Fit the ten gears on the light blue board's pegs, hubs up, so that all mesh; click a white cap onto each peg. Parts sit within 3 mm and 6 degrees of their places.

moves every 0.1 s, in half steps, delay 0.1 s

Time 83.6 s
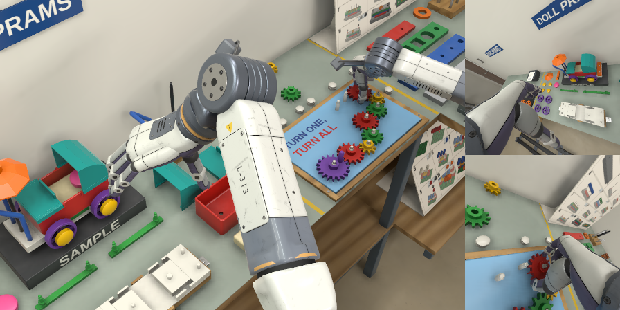C547 R587761554505600502494499600034t515512625i515579625m507545563r490542556l478542551e659718487 L478663392500600500600500491096t515512623i521394624m504394625r487393622l472396602e528646317

Rt500507500i501494500
R501498498t500501500i500500501
Rt500498500i500502500
R500498500t500496500i500503500
R499488502t500495500i500505499m500499503r500499502l500499501
R499472502t500496500i500505500m500499507r500499504l500498504
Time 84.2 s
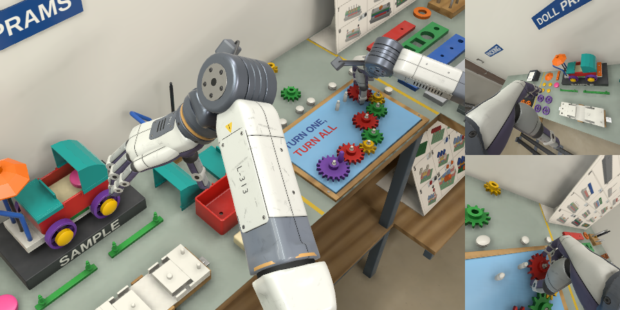C547 R587761554505600502494499600039t515510625i515582626m507545563r490542556l478542551e659718487 L478663392500600500600500491096t515512623i521394624m504394625r487393622l472396602e528646317

R491454505500500503500t500499500i500503500m500498507l500499503
R476444511499500504500t500505500i500494500m499500508r500499508l501499507
R449454526499502507500t500511500i500489500
R424472537499502507500t500510500e437486550
R410490546499502507500t500503500
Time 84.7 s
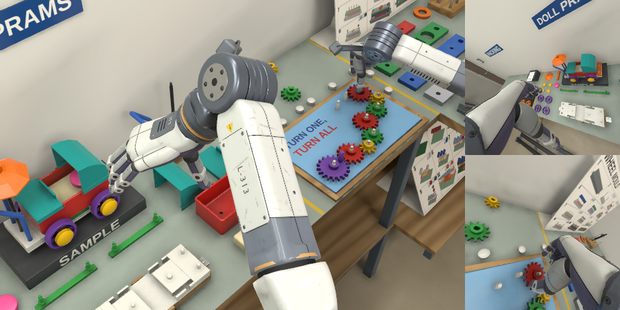C547 R582751556503600502494499600035t515511625i515580626m506543573r490540565l479539559e655716491 L478663392500600500600500491096t515512623i521394624m504394625r487393622l472396602e528646317

R406496548499502507500t500502499i501495499r500500499l500500499
R407500546498502509500t500502500i500499500r499500500l500499500
R407498546500502510500t500502500i500496500
R407498546500502510500t501506499i501493499m500500498r500500498l500500499
R406500548501502508500t500501500i500501500m500500501r501500500l500501500
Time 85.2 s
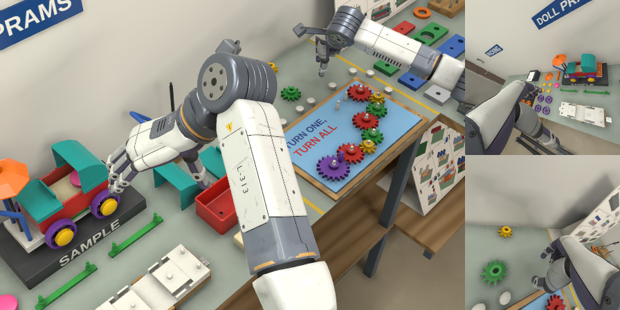C547 R560749567496600500496500600026t515518625i515574626m506544574r490540566l479539560e635712502 L478663392500600500600500491096t515512623i521394624m504394625r487393622l472396602e528646317

R406502548501502508500r500500501
R408504545500502510500i499504500r500500501
R420516539500502510500
R436528529501500508500
R462536516501500508500
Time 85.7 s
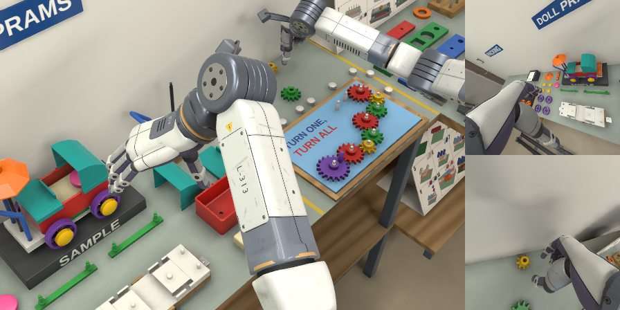C547 R537750579489599500498500600025t515519625i515575625m506544574r490540566l478540560e611708506 L478663392500600500600500491096t515512623i521394624m504394625r487393622l472396602e528646317

R485532506
R497522500
R500512500
R498508499
hold
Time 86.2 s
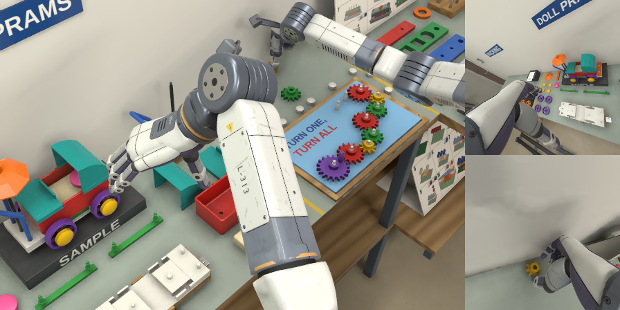C547 R532756581485599500499500600025t515519625i515575625m506544574r490540566l478540560e605709504 L478663392500600500600500491096t515512623i521394624m504394625r487393622l472396602e528646317

hold
hold
R499516502
R499534502499500502500
R500540500
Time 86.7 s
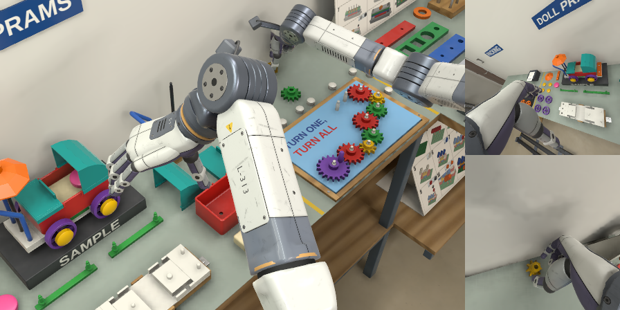C547 R532759581485599500498500600025t515519625i515574625m506544574r490540566l478540560e605710504 L478663392500600500600500491096t515512623i521394624m504394625r487393622l472396602e528646317

R499532502t500506500i500496501
R500522500
R500512500t500506500i500495500
Rt500505500i500493500
Rt500505500i500493500
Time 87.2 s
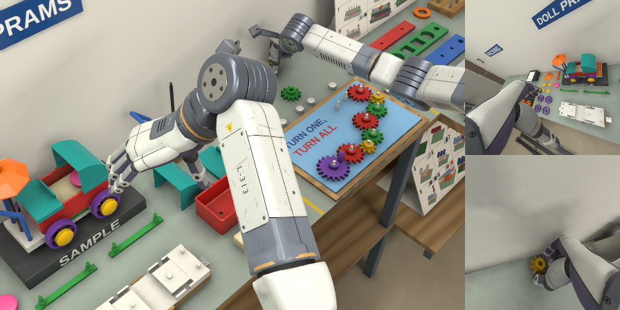C547 R532764581484599500498500600018t515524625i515571626m506544574r490540566l478540560e604711503 L478663392500600500600500491096t515512623i521394624m504394625r487393622l472396602e528646317

Rt500502499i500497499
R500506500500498497500t500507498i501493498m500500498r500500499l501500499
R501506496500486490500t501512497i502490497m500500497r500500497l501500497
R501504493501474483500t501513497i502490497m500500497
R500504490502466478500i501490497m500500497r500500497l501500497
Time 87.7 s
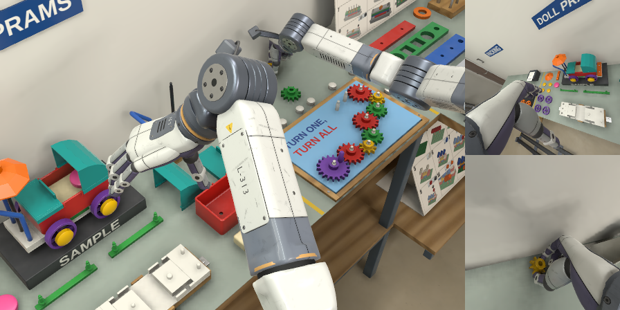C547 R532764580488599499493500600015t516526624i516568625m506544572r490540564l479540558e604711503 L478663392500600500600500491096t515512623i521394624m504394625r487393622l472396602e528646317

R500502490503466480500t500510498m500500497r500500497
R501492493503476487500i501489498m500500497r500500497l500500498
R502480494
R508460493500494500500m500500497r500500497l500500498e529486515
R520448488499494502500
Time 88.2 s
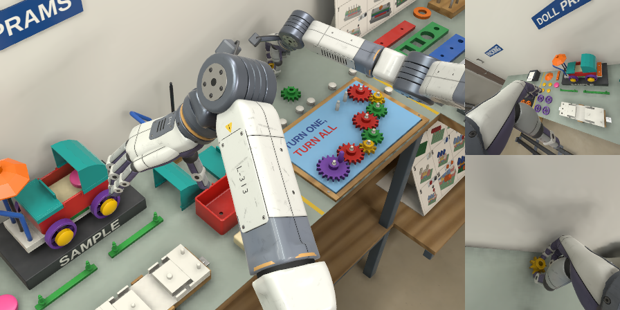C547 R533762579500600500474500596015t515526624i516568625m506544568r490540560l479540555e606709504 L478663392500600500600500491096t515512623i521394624m504394625r487393622l472396602e528646317

R543442475499490502500m500500497r500501497l500501498
R565446460498486503500
R581458447498484503500m500501498l500501498
R591472440498484503500m500501498r499501499
R597486436498484503500
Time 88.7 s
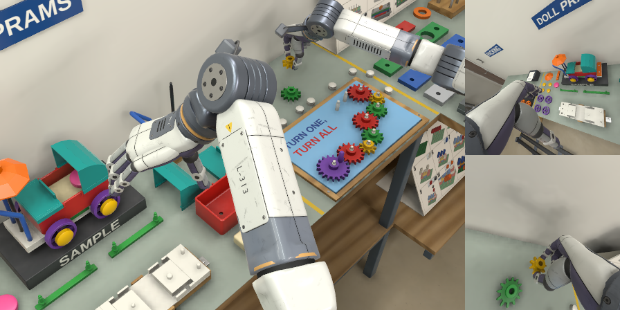C547 R546750570497600499464500593015t515526624i516568625m506544564r490541557l478541552e626706508 L478663392500600500600500491096t515512623i521394624m504394625r487393622l472396602e528646317

R600494436498484503500
R602500436498484503500r500502499l500501500
R600502439498484503500
R589504446498484503500
R575508455498484503500
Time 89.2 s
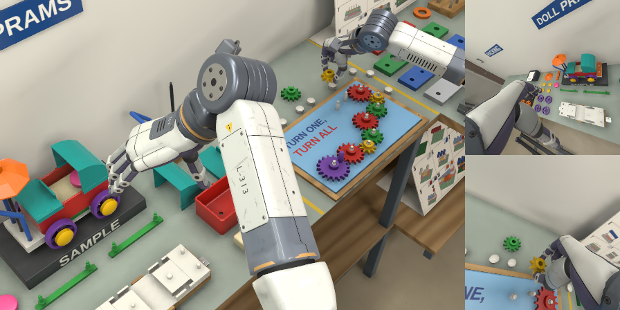C547 R570748554495600497451500587016t515526624i516568625m506545563r490543556l478542551e655711496 L478663392500600500600500491096t515512623i521394624m504394625r487393622l472396602e528646317

R549512470497488500500
R525516484497490500500
R507514495
R503512500
R500506500
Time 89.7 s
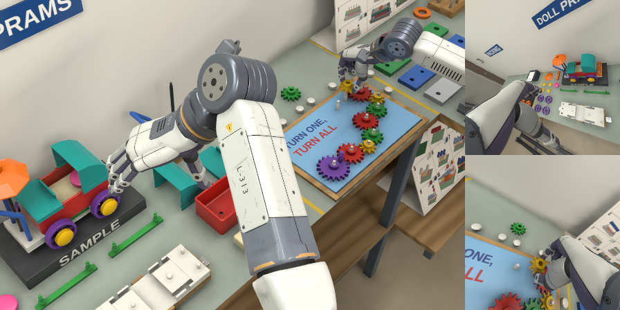C547 R579751548494600495444500583016t515526624i516568625m506545563r490543556l478542551e666713487 L478663392500600500600500491096t515512623i521394624m504394625r487393622l472396602e528646317

hold
hold
hold
R500502500500500503500
R501504498500496510500
R504506498499492514500
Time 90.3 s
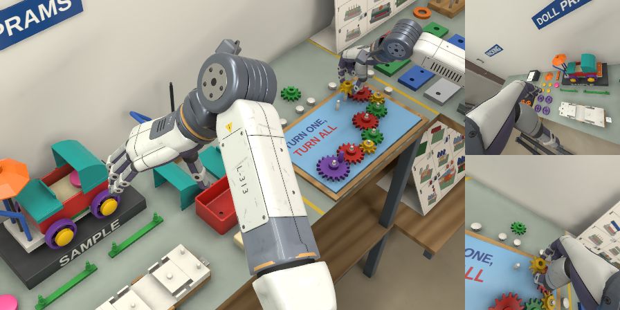C547 R579752548493600495444500583016t515526624i516568625m506545563r490543556l478542551e666713487 L478663392500600500600500491096t515512623i521394624m504394625r487393622l472396602e528646317

R504508498500494513500
R503510500
R500512500
R499512502
R500512500
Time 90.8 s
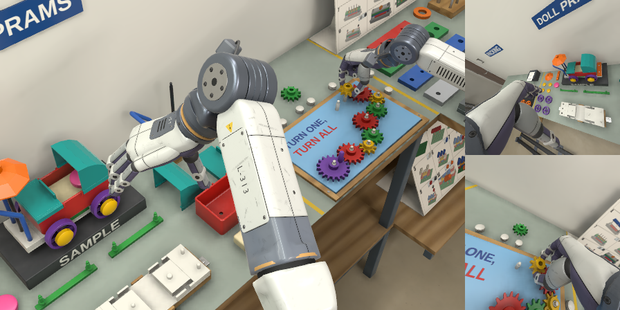C547 R579754548486599495441496581016t515526624i516568625m506545563r490543556l478542551e668715483 L478663392500600500600500491096t515512623i521394624m504394625r487393622l472396602e528646317

R500510500t502511497
R500510500
R500510500
R500512500
R500512500
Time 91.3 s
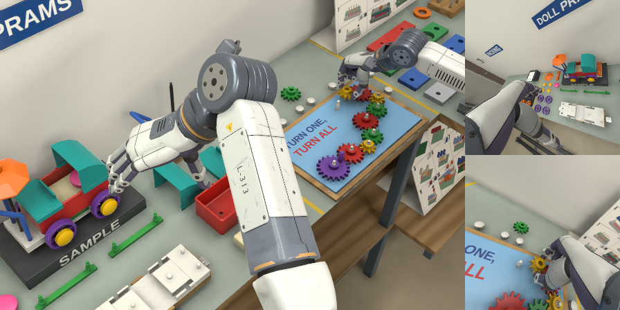C547 R579757548486599495441496581015t516526624i516568625m506545563r490543556l478542551e667715483 L478663392500600500600500491096t515512623i521394624m504394625r487393622l472396602e528646317

R500512500
R498510499
R498510499
R500512500
R500512500t501506499i501493498
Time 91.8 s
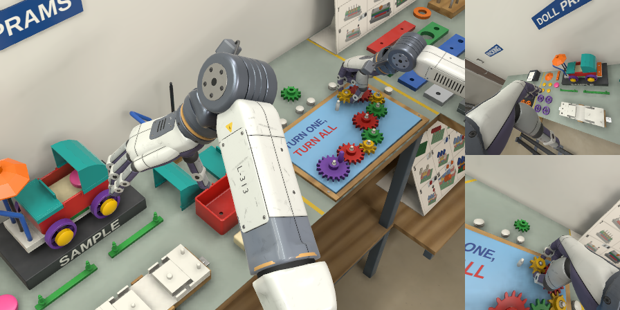C547 R579759548486599495441496581015t516526624i515568625m506545563r490543556l478542551e667716482 L478663392500600500600500491096t515512623i521394624m504394625r487393622l472396602e528646317

R500510500t500503500i500496499m500500501r500500501
Rm500500502r500499502l501499502
R500504500t500505499i500495499m500500503r500499502
Rt501506499i501494499m500500502
Rt501507498i501492498m501500500
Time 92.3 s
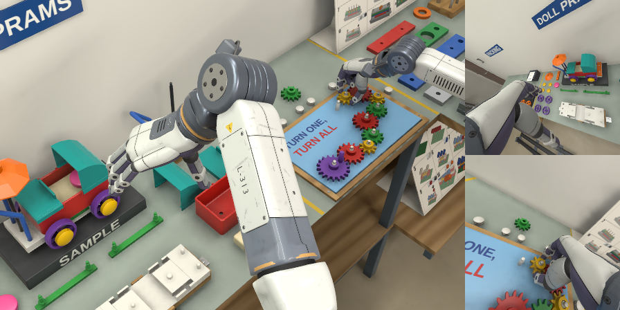C547 R579761548486599495441496581016t516525624i515569625m506545565r490542558l478541553e667717482 L478663392500600500600500491096t515512623i521394624m504394625r487393622l472396602e528646317

R500504500t501508498i501491498m500500498r500501499l500500499
Rt500509498i501490498r500501498
Rt501510498i502489498l500501498
hold
hold
Rm500501499
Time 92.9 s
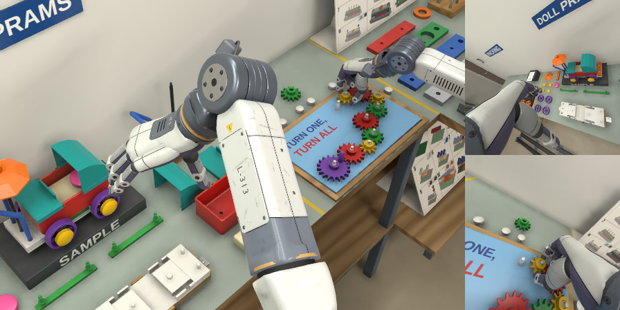C547 R579761548486599495441496581015t516526624i515568625m506545564r490543556l478542551e667717482 L478663392500600500600500491096t515512623i521394624m504394625r487393622l472396602e528646317

hold
hold
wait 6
R500502500t501509499i501491498
Rt500504499i500496499
Rt500499500i500501500
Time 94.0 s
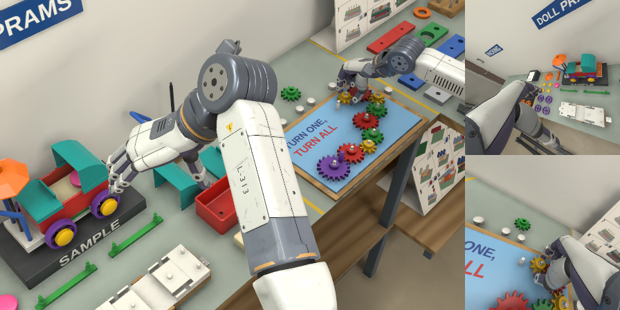C547 R579761548486599495441496581016t516526624i515568625m506546563r490543556l478542551e667717482 L478663392500600500600500491096t515512623i521394624m504394625r487393622l472396602e528646317

R500500500t500497500i500503500
R500488500t500496500i500504500
R497474500
R492456501501502498500i500502500m500500501r500500501l500500501
R482446503501504496500t500495500i500505500m500499505r500499502l500498504
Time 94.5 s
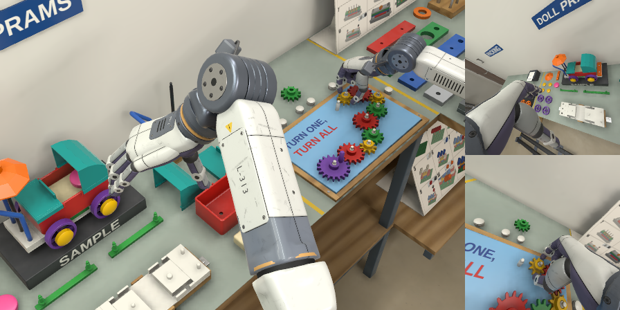C547 R579759548486599495441496581022t515522624i515572626m506546563r490543556l478542551e667716482 L478663392500600500600500491096t515512623i521394624m504394625r487393622l472396602e528646317

R454454509501506493500t500492500i500508500m500498507r500498506l500499503e467486545
R426470515501508493500m500498508r500499504l501498505e441488558
R411488519502510491500m500500506l500500503e426492561
R408494519503510492500m500500504r500500502l500500503e418492555
R408500519503510492500t500499501l500500502e415488552
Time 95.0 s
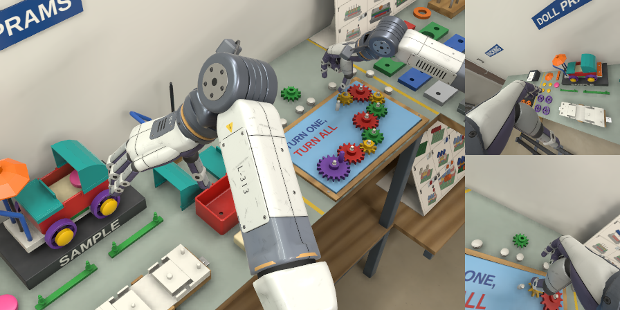C547 R566750551491599496446498584033t515514624i515581626m506543572r490541561l478540556e657714493 L478663392500600500600500491096t515512623i521394624m504394625r487393622l472396602e528646317

R411504519503510492500m500500501r500500502
R418516516503510492500t500499500r500500502
R429526515503510492500r500500502l501500501
R454530509503508492500
R479526504502506494500r500499501
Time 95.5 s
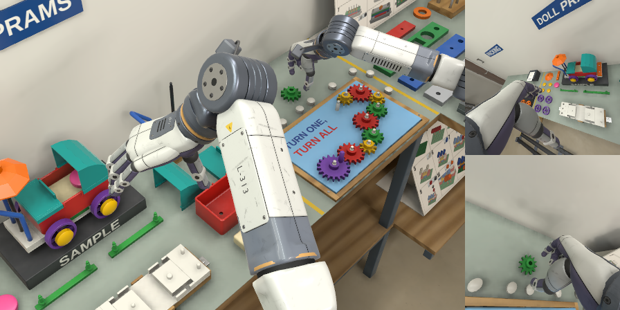C547 R546752555497600499453500588034t515513624i515581626m506544574r490541564l478540558e636711503 L478663392500600500600500491096t515512623i521394624m504394625r487393622l472396602e528646317

R496520499r500499501l500499501
R501512498
hold
R500504500
hold
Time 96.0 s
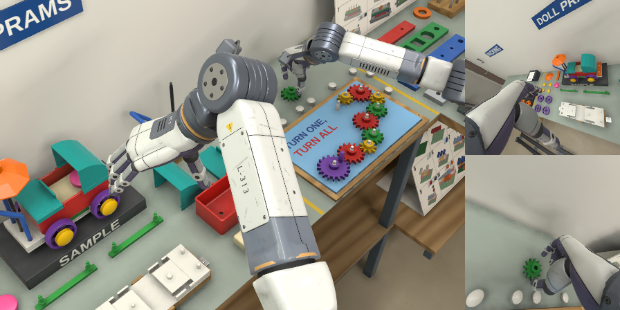C547 R543757556500600500455500590035t515513624i515581626m506544574r490540566l479539560e632712503 L478663392500600500600500491096t515512623i521394624m504394625r487393622l472396602e528646317

hold
hold
R500518500
R500534500
R500540500
R500528500t500505500i500495500
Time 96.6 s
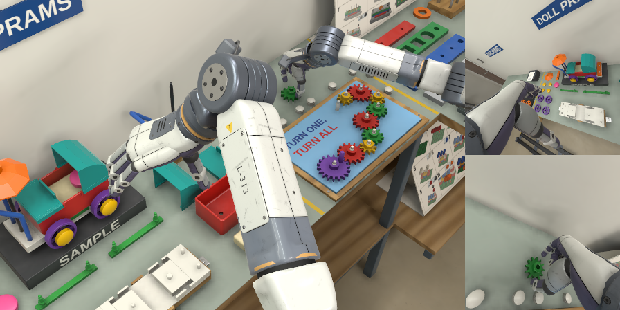C547 R543760556500600500455500590035t515512624i515581626m506544574r490540566l479539560e632713502 L478663392500600500600500491096t515512623i521394624m504394625r487393622l472396602e528646317

R500518500
R500512500t500505500i500495500
Rt500504500i500494500
Rt500501500i500497500
Rt500506500i501493499m500500499r500500499l500500498
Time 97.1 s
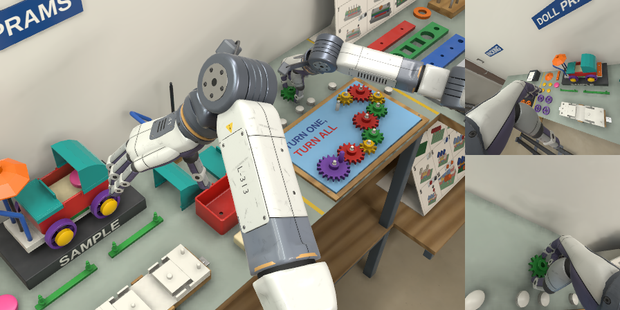C547 R543764556500600501455499590028t515517624i515576626m506544574r490540566l479539560e631715501 L478663392500600500600500491096t515512623i521394624m504394625r487393622l472396602e528646317

R501504498t500510499i501489498m500500497r500500497l501500497
R501494498t501511498i502489498
R503480500500498500500t501513498i501488498m500500497r500500497l501501497
R507458498500496500500m500500497r500500497
R513444493500494500500m500500497r500500497l501500498
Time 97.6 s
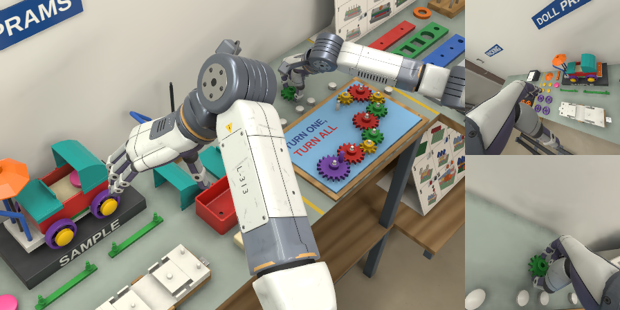C547 R543763556500600500455500589025t515519624i516574625m506544571r490540563l479539557e632714501 L478663392500600500600500491096t515512623i521394624m504394625r487393622l472396602e528646317

R529440482500490500500m500500497r500500497l500500498
R546446475500488500500
R559460468500488500500m500500497r500501497l500500498
R566474463498488499500e573494479
R568486460498488499500m500500497l500501498e575498470
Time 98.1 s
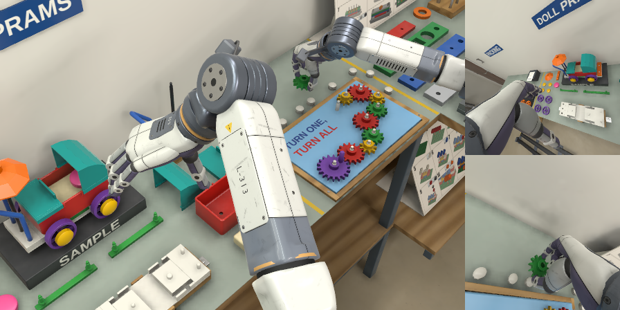C547 R552750551500600500448499586025t515518624i515573625m506544566r491540558l479540553e643711501 L478663392500600500600500491096t515512623i521394624m504394625r487393622l472396602e528646317

R568496460498488499500m500501498r499501499e573502463
R571502459500488500500e573506456
R567508461500488500500
R548512472500490500500r500502499l500501499
R525516484498492499500
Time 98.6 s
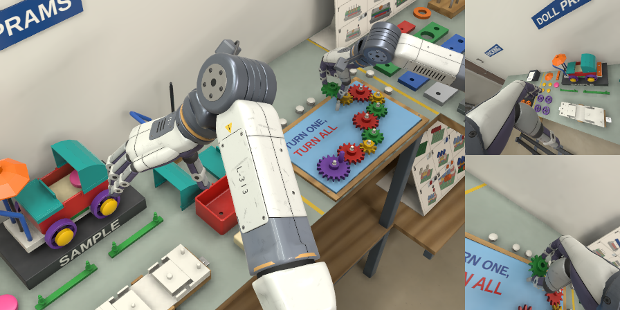C547 R569749541500600500440500580025t515518624i515573625m506545563r490541557l478541551e661711492 L478663392500600500600500491096t515512623i521394624m504394625r487393622l472396602e528646317

R508516496
R502512501
R500506500
hold
hold
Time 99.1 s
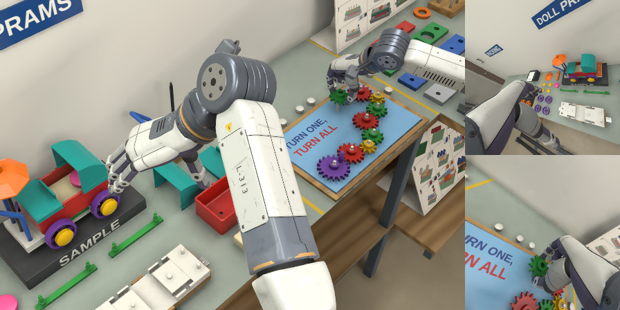C547 R572752539500600500437500577025t515518624i515573625m506545563r490543556l478542551e664712489 L478663392500600500600500491096t515512623i521394624m504394625r487393622l472396602e528646317

hold
hold
R499502502
R497504500500498500500
R497508500
R498510499
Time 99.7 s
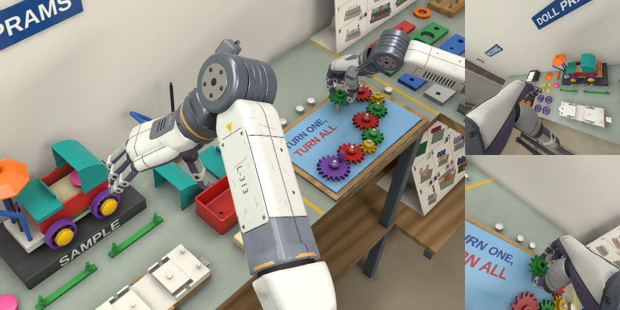C547 R572752539500600500436500577025t515518624i515573625m506545563r490543556l478542551e664712489 L478663392500600500600500491096t515512623i521394624m504394625r487393622l472396602e528646317

R500510500
R500510500
R500510500
R500512500
R500512500
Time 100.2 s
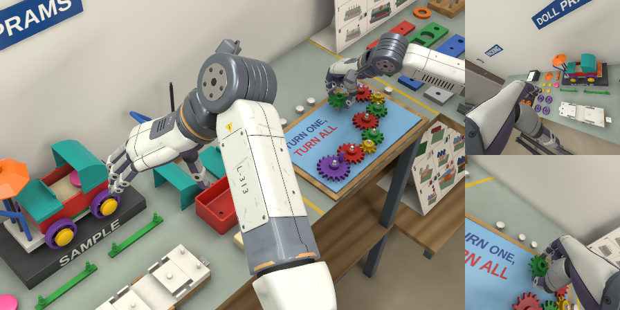C547 R572755539500600500436500577025t515518624i515573625m506545563r490543556l478542551e664713489 L478663392500600500600500491096t515512623i521394624m504394625r487393622l472396602e528646317

R500512500
R500512500
R500512500
R500510500
R500510500
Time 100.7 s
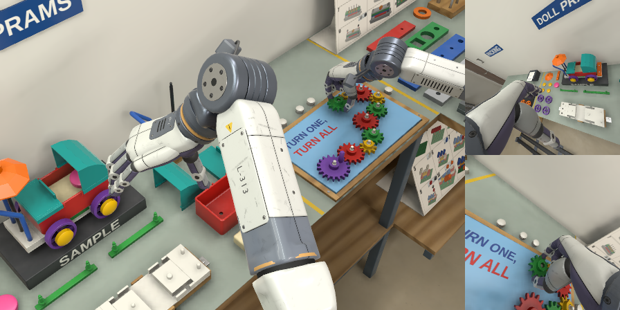C547 R572758539500600500436501577025t515518624i515573625m506545563r490543556l478542551e664714488 L478663392500600500600500491096t515512623i521394624m504394625r487393622l472396602e528646317

R500510500
R500510500
R500510500
R500512500
R500510500
